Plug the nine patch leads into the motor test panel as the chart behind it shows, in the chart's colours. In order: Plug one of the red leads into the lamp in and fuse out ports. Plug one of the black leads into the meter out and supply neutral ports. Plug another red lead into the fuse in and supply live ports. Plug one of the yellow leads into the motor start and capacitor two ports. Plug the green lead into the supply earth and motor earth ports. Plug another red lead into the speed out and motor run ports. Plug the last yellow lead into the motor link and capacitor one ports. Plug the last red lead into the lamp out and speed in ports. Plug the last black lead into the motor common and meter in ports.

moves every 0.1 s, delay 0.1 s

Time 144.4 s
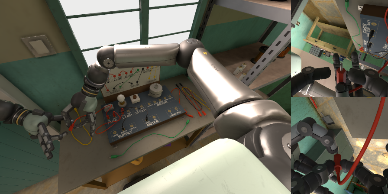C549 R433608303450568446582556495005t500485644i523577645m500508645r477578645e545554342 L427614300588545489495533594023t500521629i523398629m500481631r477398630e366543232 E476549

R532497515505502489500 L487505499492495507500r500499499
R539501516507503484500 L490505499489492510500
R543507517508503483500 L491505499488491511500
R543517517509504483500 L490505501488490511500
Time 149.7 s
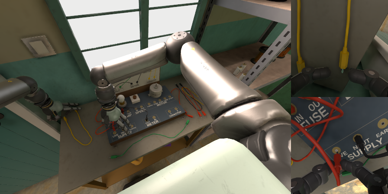C549 R463644316499598481599499489005t500485644i523577645m500508645r477578645e532548339 L375662345500599511423507436023t500521629i523398629m500481631r477399631e388558269 E476549

R499503497 L501509498
L502506499
hold
L502500499
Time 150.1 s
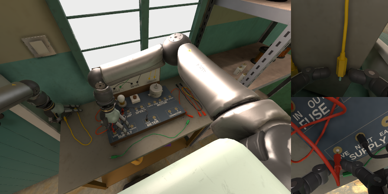C549 R462645315500598481599498489005t500485644i523577645m500508645r477578645e532549339 L375666344500599511423507436023t500521629i523398629m500481631r477399631e388560270 E476549

hold
hold
R502503500 L502500500
R502506500 L503501500
R502507500 L503501500
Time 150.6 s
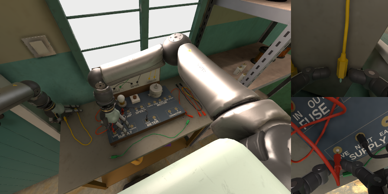C549 R462646315500598481599498489005t500485644i523577645m500508645r477578645e532549339 L375666345500599511423507436023t500521629i523398629m500481631r477399631e389561270 E476549

R501506499 L502500500t500498500m500502500
R501506499 L501500499t500495500m500505500
R502508499
R502510499 Lt500496500m500505500
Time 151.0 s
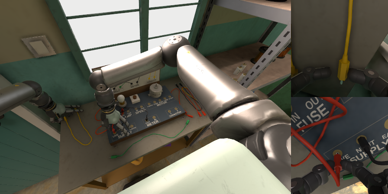C549 R462648315499598481599498489005t500485643i523577645m500508645r477578645e531550339 L375667345500599511423507436020t500520629i523398629m500482631r477399631e389561271 E476549

R501510499 Lt500497500m500505500
R502511499 Lt500497500m500505500
R502513499500500499500 Lt500497500m500505500
Lt500500499m500502499r500499499
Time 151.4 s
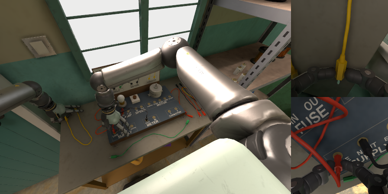C549 R462650316499598481599499489005t500486643i523577645m500508645r477578645e530552339 L375667345500599511423507436010t500516629i523398629m500488631r477399631e389562271 E476549

Lt500499498i500504503m500504497r500501501
Lt500498498i500506505r500504503
Lt500496498i500506505m500506497r500505504
Li500506505m500505498r500505504
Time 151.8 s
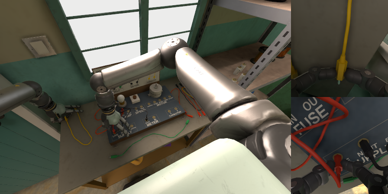C549 R462651316500598481599498489005t500486643i523577645m500508645r477578645e530552339 L375667345500599511423507436009t500516629i523401632m500489630r477401632e389562271 E476549

Li500506505r500506505
Li500507505r500506504
L501498500r500503502
L501496500i500502502
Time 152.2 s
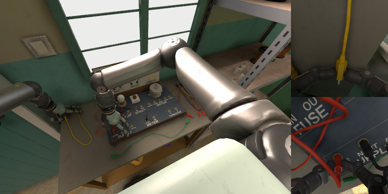C549 R462651316500598481599498489005t500486643i523577645m500508645r477578645e530552339 L375667345500599511423507436008t500515629i523408638m500489630r477409638e389562271 E476549

L501494499i500503502r500503501
L500491499
L500490499i500501500r500504502
L501489500r500503502
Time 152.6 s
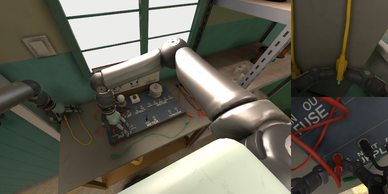C549 R462651316500598481599498489005t500486643i523577645m500508645r477578645e530552339 L375664345500599511423507436008t500515629i523411640m500489630r477412640e388560271 E476549

L502489500i500501500
L501492500i500503502e502493502
Re497501499
hold
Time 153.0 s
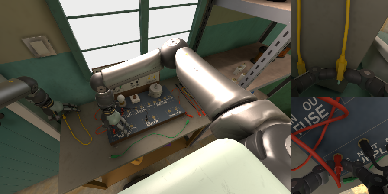C549 R462651316500598481599498489005t500486643i523577645m500508645r477578645e530552339 L375661345500599511423507436008t500515629i523412640m500489630r477414641e388557270 E476549

hold
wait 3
L500500500
hold
L501499500
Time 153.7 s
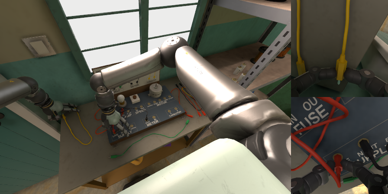C549 R462651316500598481599498489005t500486643i523577645m500508645r477578645e530551339 L375661346500599511423507436008t500515629i523414642m500489630r477414641e388557271 E476549

hold
L501499500
Rt500524488i500501500m500463475r500500499 L502499497i500498498r500498499
R502504499t500515494i500509496m500476486r500508496 L507495490i500495496r500495497
R502502499t500502500i500514492m500497498r500519489 L512490482501498498500i500493495r500493496
R502502499t500494502i500520487m500510501r500518489 L517484475502493493500i500493496r500493495
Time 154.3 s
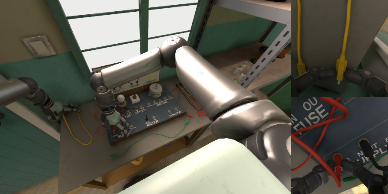C549 R462650316500598481599498489005t500485643i523580644m500509645r477579644e530551339 L376660344500599511423507436008t500515629i523413640m500489630r477413640e386555269 E476549

Rt500494502i500518487m500511502r500516488 L522478472503488488500i500494497r500495496
Rt500493502m500511502 L527473472503487486500m500506497
R502497499t500496501m500505501r500509492 L532469475502487485500i500499499r500498498
R502487499t500499500m500501500r500507494 L534465487501487485500i500497497r500498499
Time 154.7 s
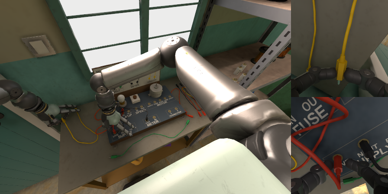C549 R462651315500598481599498489020t500480645i523601631m500518647r477597634e530551339 L385652333512598516435520426008t500515629i523404635m500489630r477406636e374552252 E476549

R502477499r500504496 L535464502500487485500
R502469499 L535467512499487484500e501495502
R503463500500499502500m500499500 L535472511499488484500
R505456499501495506500 L538476495499488484500
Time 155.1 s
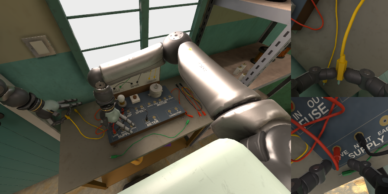C549 R462643315500598481599498489023t500479645i523602629m500520647r477602630e532546339 L400637332530593521457533416008t500515629i523406637m500489630r477404634e371550245 E476549

R509453497501492510500 L540481475498488484500
R514452494501491512500 L538483465498489484500
R514453490502490513500 L538485462497489483500
R503458484502490512500 L536487463497489483500
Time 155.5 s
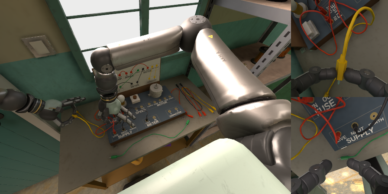C549 R466623315489598482599511499022t500479645i523602629m500519647r477602629e546536340 L416629324547585526481538409008t500515629i523406637m500489630r477404635e366553233 E476549

R489462480502490512500 L535489462496490483500
R478470477503490512500 L532490462495491483500e496507462
R472478476503491512500 L530490464495491483500e497505464
R473486479504491512500 L527491468495491483500e498506467
